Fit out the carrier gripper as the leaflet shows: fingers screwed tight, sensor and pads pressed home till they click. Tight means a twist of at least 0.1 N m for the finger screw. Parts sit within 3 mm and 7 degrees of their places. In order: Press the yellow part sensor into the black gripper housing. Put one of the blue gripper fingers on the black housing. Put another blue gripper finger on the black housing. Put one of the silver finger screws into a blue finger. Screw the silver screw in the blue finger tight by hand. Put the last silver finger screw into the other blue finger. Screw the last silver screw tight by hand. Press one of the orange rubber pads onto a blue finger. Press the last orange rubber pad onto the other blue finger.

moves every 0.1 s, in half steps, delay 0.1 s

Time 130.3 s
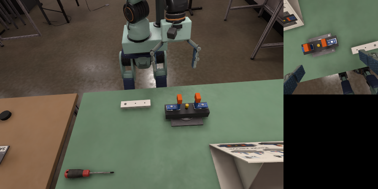C550 R520610370500598479400500499138e492505459

done
